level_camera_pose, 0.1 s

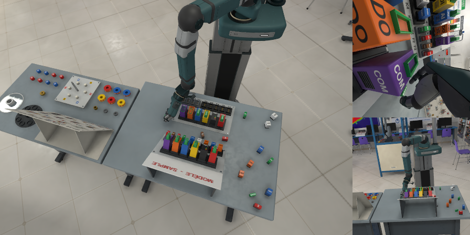R -107 1009 621, -56 82 12, -21 0 -98, 25, tips 15 19 125, 15 75 125, 6 43 74. Base. Camera 1044, -4 86 52, 100 5 0
R473752405444582512479500402025t500500500i500500500m500500500 B500500500

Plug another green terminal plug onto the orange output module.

R473753405444582512479500402016t500506500i500495500
